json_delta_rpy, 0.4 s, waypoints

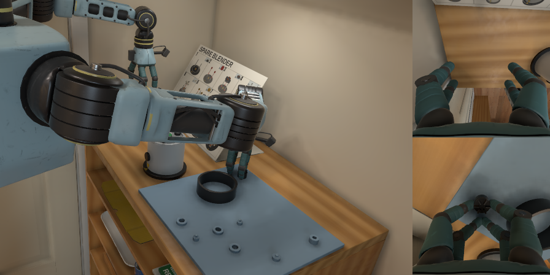R 593 -177 28, 0 0 -100, -91 -40 0, 21, tips 19 -17 130, 19 20 131, -19 6 131, -19 -4 131. L 584 234 160, 0 0 -100, -31 -95 1, 91, tips 18 53 131, 19 -54 131, -19 -53 131, -19 53 131. Base. Camera -208 -672 577, 71 55 -44, 65 -75 10

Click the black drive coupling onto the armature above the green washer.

{"right": {"position": {"x": -5.4, "y": 6.3, "z": 33.3}, "rotation": {"roll": 0.0, "pitch": 0.1, "yaw": 1.5}, "grip": 0.06, "thumb": {"thumb_x": 0.0, "thumb_y": 12.3, "thumb_z": -4.8}, "index": {"index_x": 0.0, "index_y": -24.0, "index_z": -10.0}, "middle": {"middle_x": 0.0, "middle_y": -23.7, "middle_z": -13.9}, "ring": {"ring_x": 0.0, "ring_y": 22.7, "ring_z": -13.8}}, "left": {"position": {"x": 0.1, "y": 0.0, "z": -0.1}, "rotation": {"roll": 0.1, "pitch": 0.0, "yaw": 0.0}, "index": {"index_x": 0.0, "index_y": 0.0, "index_z": -0.1}, "middle": {"middle_x": 0.0, "middle_y": 0.3, "middle_z": 0.3}, "ring": {"ring_x": 0.0, "ring_y": -0.3, "ring_z": 0.3}}, "base": {"forward": 0.1, "left": 0.0, "turn_left": 0.0}}
